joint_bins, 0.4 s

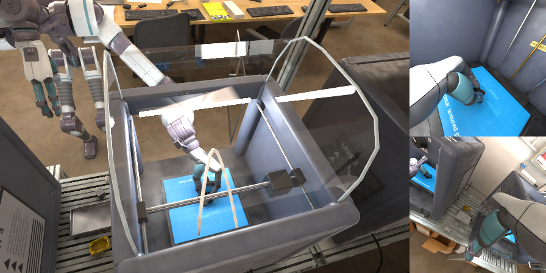R joints 147 20 -82 108 -101 97 -94, 651 111 435, 0 0 -100, 100 0 0, 119, tips 21 -14 152, 30 130 154, 6 130 155. L joints 78 39 -15 80 15 -69 90, 984 547 190, 68 -23 -70, -33 -94 0, 4, tips 21 -42 153, 23 -79 155, 8 -54 93. Torso joints 345. Camera 1311 372 1023, -56 23 -80, 26 96 9

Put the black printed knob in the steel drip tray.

128 128 128 128 128 128 128 255 128 128 128 128 128 128 128 128 128 128 128 128 128 128 128 128 0 128 122 126 129 134 126 128 129 125 128
